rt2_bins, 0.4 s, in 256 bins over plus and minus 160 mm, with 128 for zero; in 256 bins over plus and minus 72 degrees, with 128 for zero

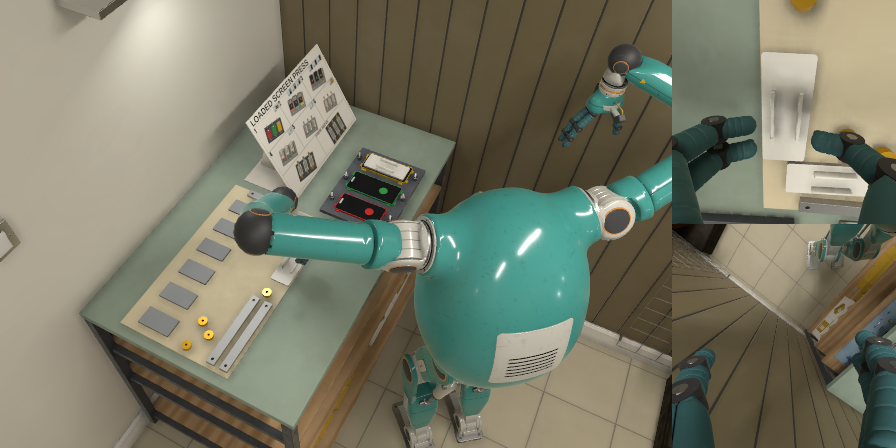R 267 -350 1153, 0 0 -100, 0 100 0, 126, tips 0 -75 146, 12 74 147, -12 74 147. L 280 457 857, -1 -3 -100, 66 75 -3, 45, tips 0 32 130, 12 -30 130, -12 -30 131. Base. Camera -711 571 2262, 60 -15 -79, -23 -97 0

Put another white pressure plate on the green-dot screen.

0 128 128 128 128 128 128 0 128 128 128 128 128 128 128 128 128 128 128 124 128 128 128 164 128 128 128 128 128 128 128 128 128 128 128 128
